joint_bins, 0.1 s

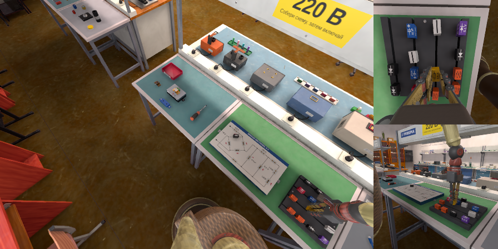R joints 18 38 32 89 1 21 59, 561 -169 75, 0 0 -100, -98 -22 0, 19. Torso joints 383. Base. Camera 17 241 1054, 26 38 -89, 82 -57 -1

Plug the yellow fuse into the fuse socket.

125 123 128 131 128 130 131 1 128 128 128 128
